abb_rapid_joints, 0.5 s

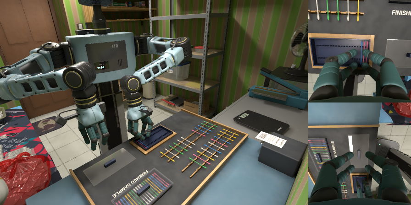R joints 75 45 -71 99 -100 99 40, 490 -192 145, 0 0 -100, -98 -21 0, 26, tips 19 -21 131, 19 21 131, -19 21 131, -19 -21 131. L joints 92 14 -108 100 -105 75 14, 442 -1 61, 22 5 -97, 24 -97 0, 11, tips 19 14 131, 19 -13 131, -19 -13 131, -19 13 131. Torso joints 712. Base. Camera 986 -249 492, -78 45 -43, 51 86 -4
T_ROB_R: MoveAbsJ [74.6,44.7,-71.1,99.0,-99.7,99.4,39.6], vmax, fine, tool0;
T_ROB_R: g_MoveTo 25.8;
T_ROB_R: Set_thumb [18.6,-21.1,130.9];
T_ROB_R: Set_index [18.6,20.9,131.2];
T_ROB_R: Set_middle [-18.6,21.0,131.2];
T_ROB_R: Set_ring [-18.6,-20.9,131.2];
T_ROB_L: MoveAbsJ [91.7,14.1,-107.8,100.2,-105.1,75.0,13.7], vmax, fine, tool0;
T_ROB_L: g_MoveTo 10.6;
T_ROB_L: Set_thumb [18.6,13.6,130.8];
T_ROB_L: Set_index [18.6,-13.2,130.7];
T_ROB_L: Set_middle [-18.6,-12.8,131.0];
T_ROB_L: Set_ring [-18.6,12.9,131.0];
Set_torso [711.8];
Set_base [0.0,0.0,0.0];

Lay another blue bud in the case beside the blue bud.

T_ROB_R: MoveAbsJ [74.5,44.7,-71.2,99.0,-99.8,99.3,39.6], vmax, fine, tool0;
T_ROB_R: g_MoveTo 26.3;
T_ROB_R: Set_thumb [18.6,-21.4,131.0];
T_ROB_R: Set_index [18.6,21.1,131.2];
T_ROB_R: Set_middle [-18.6,21.3,131.2];
T_ROB_R: Set_ring [-18.6,-21.1,131.2];
T_ROB_L: MoveAbsJ [97.9,33.8,-113.7,114.4,-113.4,71.5,10.0], vmax, fine, tool0;
T_ROB_L: g_MoveTo 8.8;
T_ROB_L: Set_thumb [18.6,12.7,130.8];
T_ROB_L: Set_index [18.6,-12.1,130.7];
T_ROB_L: Set_middle [-18.6,-12.6,131.0];
T_ROB_L: Set_ring [-18.6,12.5,130.9];
Set_torso [712.8];
Set_base [0.0,0.1,0.0];
